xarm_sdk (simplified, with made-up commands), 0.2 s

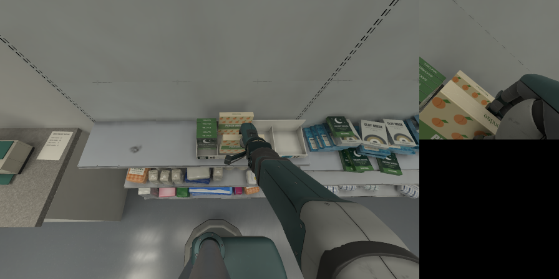R 67 532 338, -1 23 -97, 7 97 23, 20, tips 15 31 124, 21 65 125, 4 67 125. Base. Head 90 62. Camera -61 237 890, 0 47 -88, 100 0 0
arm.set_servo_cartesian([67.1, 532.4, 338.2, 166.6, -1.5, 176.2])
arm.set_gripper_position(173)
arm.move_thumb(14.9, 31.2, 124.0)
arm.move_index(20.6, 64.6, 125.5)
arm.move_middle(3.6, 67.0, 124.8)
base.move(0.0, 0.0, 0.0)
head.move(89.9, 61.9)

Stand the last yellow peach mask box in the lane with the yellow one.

arm.set_servo_cartesian([67.5, 571.8, 334.8, 164.9, -3.4, 174.7])
arm.set_gripper_position(44)
arm.move_thumb(17.8, 55.2, 115.0)
arm.move_index(20.0, 47.1, 119.6)
arm.move_middle(3.9, 62.3, 123.0)
base.move(-0.2, 0.0, 0.0)
head.move(89.8, 61.9)
